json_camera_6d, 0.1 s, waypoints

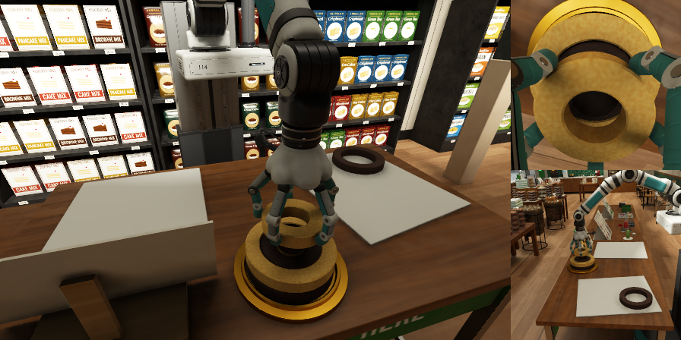R 69 87 455, 1 87 49, 96 13 -26, 110, tips 0 -67 147, 59 -20 147, 37 49 147, -36 50 147, -57 -20 147. Base. Camera 431, -1 -87 -48
{"arm": {"position": [0.069, 0.087, 0.455], "rotation": [0.290, -0.467, 0.835, 0.957, 0.132, -0.259], "gripper": 0.110, "thumb": [0.000, -0.067, 0.147], "index": [0.059, -0.020, 0.147], "middle": [0.037, 0.049, 0.147], "ring": [-0.036, 0.050, 0.147], "little": [-0.057, -0.020, 0.147]}, "base": [0.000, 0.000, 0.000]}

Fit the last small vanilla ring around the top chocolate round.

{"arm": {"position": [0.069, 0.092, 0.459], "rotation": [0.290, -0.467, 0.835, 0.957, 0.133, -0.258], "gripper": 0.095, "thumb": [0.000, -0.065, 0.147], "index": [0.054, -0.018, 0.147], "middle": [0.034, 0.045, 0.147], "ring": [-0.033, 0.046, 0.147], "little": [-0.052, -0.017, 0.146]}, "base": [0.000, 0.000, 0.000]}
